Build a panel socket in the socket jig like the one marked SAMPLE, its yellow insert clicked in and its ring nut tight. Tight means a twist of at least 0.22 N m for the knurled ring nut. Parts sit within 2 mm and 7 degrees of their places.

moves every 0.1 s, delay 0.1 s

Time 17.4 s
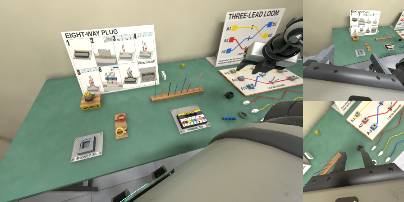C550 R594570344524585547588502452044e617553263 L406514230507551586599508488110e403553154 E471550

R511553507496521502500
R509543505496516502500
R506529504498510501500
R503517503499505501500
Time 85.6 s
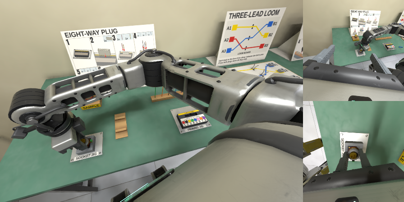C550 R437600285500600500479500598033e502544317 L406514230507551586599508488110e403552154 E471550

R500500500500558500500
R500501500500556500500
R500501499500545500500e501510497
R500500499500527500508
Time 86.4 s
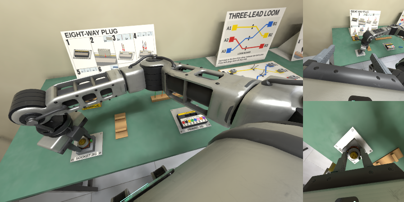C550 R437600284500600500495500600041e502546316 L406514230507551586599508488110e403552154 E471550

R500500501500442500500
R500499500500442500500
R500500500500442500500
R500500500499444500500
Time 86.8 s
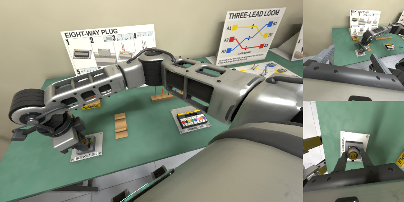C550 R437600284500600500421500561041e502542317 L406514230507551586599508488110e403552154 E471550

R500500500499456500500
R500499500500473500490
R500500500500508500500e501503500
R500500500500540500500
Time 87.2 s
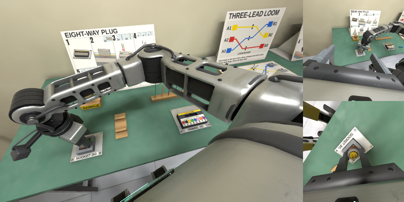C550 R438600285500600500409500541033e502541317 L406514230507551586599508488110e403552154 E471550

R500500500500555500500
R499500500500558500496
R500501500500558500500e500511497
R500501500500558500500
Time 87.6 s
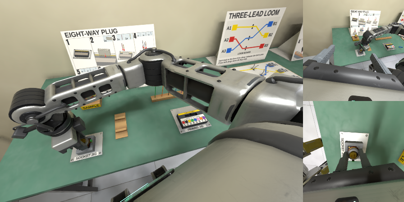C550 R437600285500600500469500595033e502544317 L406514230507551586599508488110e403552154 E471550

R500501499500558500500
R500501499500556500500
R500501499500545500500
R499500499499527500514
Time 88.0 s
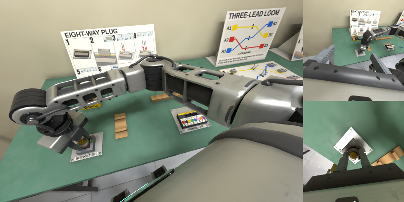C550 R438600285500600500545500589033e503548316 L406514230507551586599508488110e403552154 E471550

R499500500499492500507
R500500500500460500500
R501500501501445500500
R500500500500442500500
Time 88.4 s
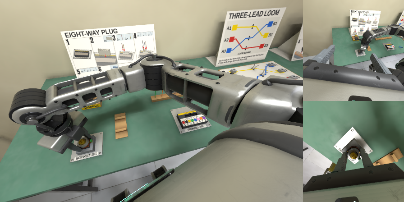C550 R438600285500600500505500600040e502546316 L406514230507551586599508488110e403552154 E471550

R500500500500442500500
R500499500500442500500
R500499500500442500500
R500500500499444500500
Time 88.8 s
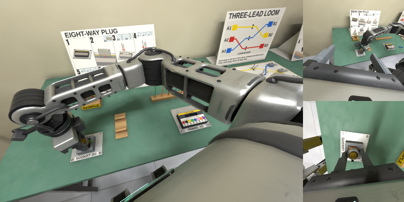C550 R437600284500600500421500561040e502542317 L406514230507551586599508488110e403552154 E471550

R500500500499456500500e501499501
R500500500500474500490
R500500500500508500500
R500500500500540500500
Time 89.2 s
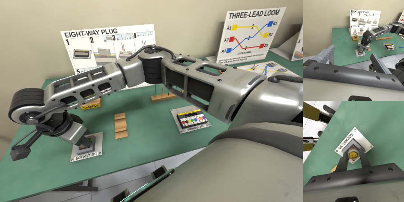C550 R438600285500600499413500549033e502541317 L406514230507551586599508488110e403552154 E471550

R500500500500555500500
R500500500500558500496
R500500500500558500500
R500500500500558500500
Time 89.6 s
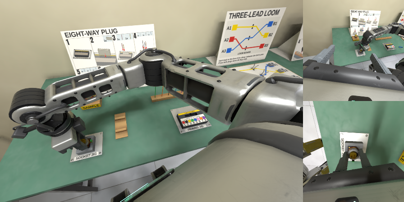C550 R437600285500600499469500595033e502544317 L406514230507551586599508488110e403552154 E471550

R500500500500558500500e501511497
R500501500500555500500
R500501500500544499500
R500500499500527499514
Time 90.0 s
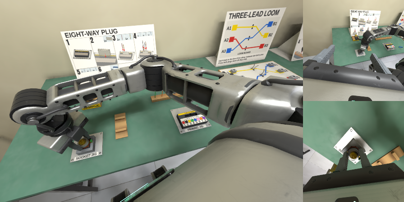C550 R437600285500600500545500589033e503548316 L406514230507551586599508488110e403552154 E471550

R500500499500493500507
R500500500500460501500
R500500501500445500500
R500500500500442500500
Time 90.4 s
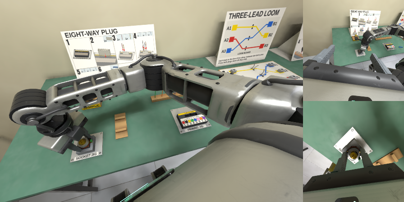C550 R437600285500600500495500600040e502546316 L406514230507551586599508488110e403552154 E471550

R500500500500442500500
R500499500500442500500
R500500500500442500500
R500500500500444500500
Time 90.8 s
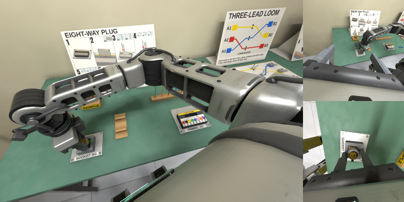C550 R437600285500600500428500569040e502542317 L406514230507551586599508488110e403552154 E471550

R500500500500456500500
R500499500500473500490
R500500500499508500500
R500500500499540500500e501509499
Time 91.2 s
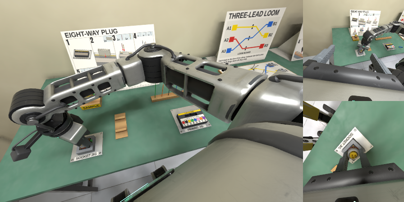C550 R438600285500600499413500549033e502541318 L406514230507551586599508488110e403552154 E471550

R500500500500555500500
R500500500500558500497
R500500500500558500500
R500501500500558500500
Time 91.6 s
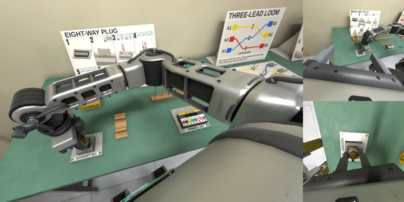C550 R438600285500600500479500598033e502544317 L406514230507551586599508488110e403552154 E471550

R500501499500558500500
R500500499500556500500
R500501499499545500500
R500501499499531500500
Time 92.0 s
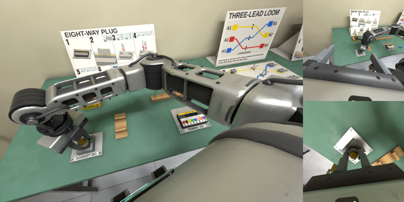C550 R438600285500600500550501587033e503547316 L406514230507551586599508488110e403552154 E471550

R500500499500516500500
hold
hold
R500500500
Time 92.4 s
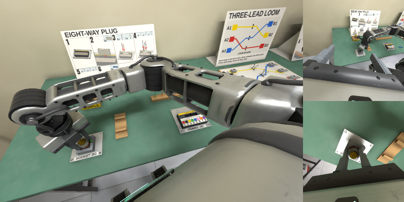C550 R438600285500600500557500582033e503547316 L406514230507551586599508488110e403552154 E471550

R500500500499496500508
R500500500499476500500
R500500500500455500500e498496500
R500499500500444500500
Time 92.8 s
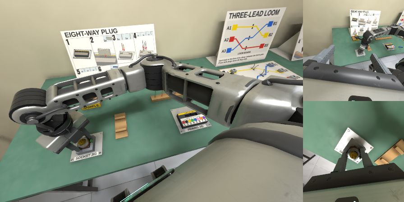C550 R438600284500600499526501596041e502547316 L406514230507551586599508488110e403552154 E471550

R500499500500442500500
R500500501500442500500
R500500500500442500500
R500500500500442500500
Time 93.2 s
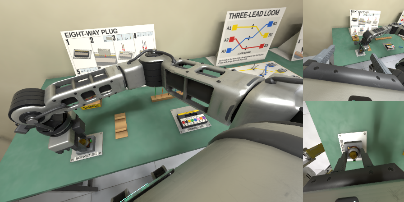C550 R438600285500600500435500576041e502543317 L406514230507551586599508488110e403552154 E471550

R500500500500445500500
R500500500500456500500
R500499500499473500490
R500500500499507500500
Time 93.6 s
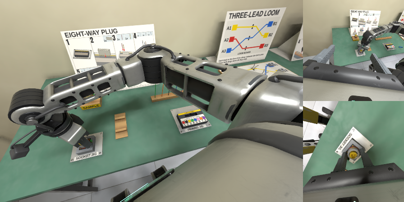C550 R438600284500600500406501533036e502540317 L406514230507551586599508488110e403552154 E471550

R500500501500540500500
R500500500500556500500e501511498
R500500500500558500500
R500500500500558500496
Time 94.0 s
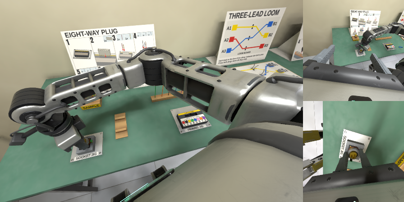C550 R438600285500600499449501586033e502544317 L406514230507551586599508488110e403552154 E471550

R500500500501558499500
R500500500500558499500
R500500500500556500500
R500501500500545500500
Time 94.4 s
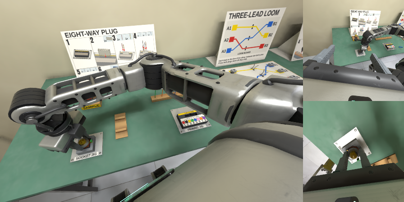C550 R438600285500600499531501595033e503547316 L406514230507551586599508488110e403552154 E471550

R500501499500527500514
R500500499500492500507
R500500500500460500500
R500500500500445500500
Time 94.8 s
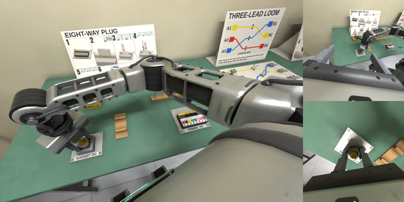C550 R438600285500600499516501599040e502546316 L406514230507551586599508488110e403552154 E471550

R500500500500442500500
R500499500500442500500
R500499500500442501500
R500500500500442500500
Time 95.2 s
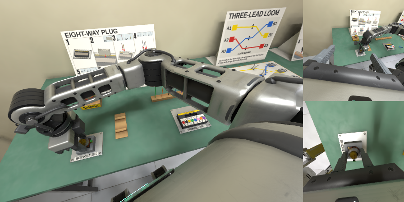C550 R438600284500600500435500576040e502542317 L406514230507551586599508488110e403552154 E471550

R500500500500444500500
R500500500499455500500e501499501
R500500500499473500490
R500500500500508500500
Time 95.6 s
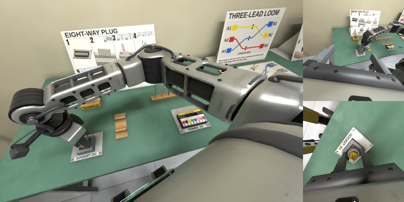C550 R438600284500600499405500532033e502541317 L406514230507551586599508488110e403552154 E471550

R500500500501540500500
R500500500500555500500
R500500500500558500496
R500500500500559500500
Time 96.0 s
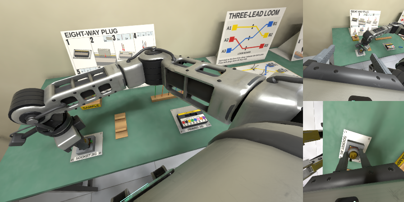C550 R437600285500600500459500591033e502543317 L406514230507551586599508488110e403552154 E471550

R500500500500558500500
R500500500500558499500
R500500500500556499500e501511497
R501500500500545500500
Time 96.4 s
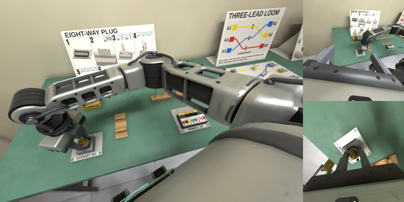C550 R437600285500600500539500592033e502546316 L406514230507551586599508488110e403552154 E471550

R501500499500527500514
R500500499500492500507
R500500500500460500500
R500500501500445500500
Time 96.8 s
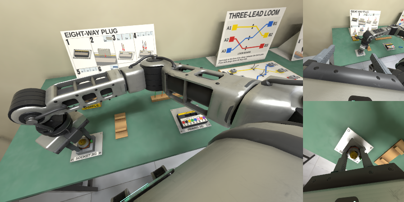C550 R438600285500600500516500599040e502546316 L406514230507551586599508488110e403552154 E471550

R500500500500442500500
R500500500500442500500
R500499500499442500500
R500499500499442500500
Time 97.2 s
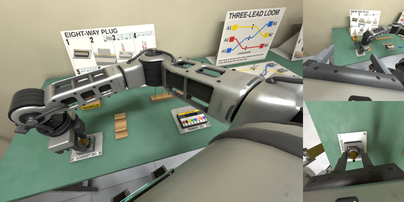C550 R438600285500600500444501583040e502542317 L406514230507551586599508488110e403552154 E471550

R500500500500444500500
R500500500500455501500
R500500500500473500490
R500500500500508500500
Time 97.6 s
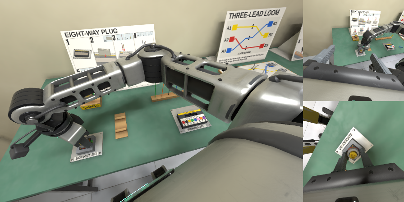C550 R438600285500600500406500534033e502540318 L406514230507551586599508488110e403552154 E471550

R500500500500540500500
R500500500500556500500e502509499
R500500500500558500500
R500500500500558500500
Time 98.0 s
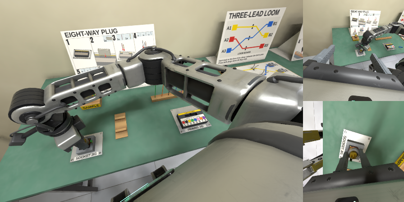C550 R438600285500600500449500586033e502543317 L406514230507551586599508488110e403552154 E471550

R500500500500558500500
R500500500500558499500
R500500500500556499500
R500500500500545500500
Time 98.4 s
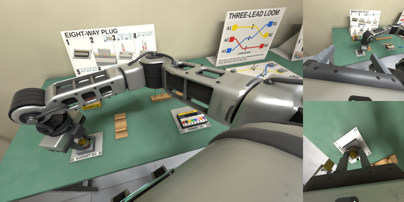C550 R438600285500600499539500592033e502546316 L406514230507551586599508488110e403552154 E471550

R500500499500527500508
R500500499500492500500e500502499
R500500500500460500500
R500500500500445500500
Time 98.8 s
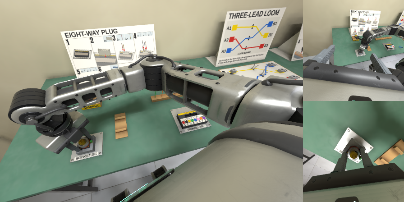C550 R438600285500600500516500599041e502547316 L406514230507551586599508488110e403552154 E471550

R500500500500442500500
R500500500500442500500
R500500500499442501500
R500500500499442500500
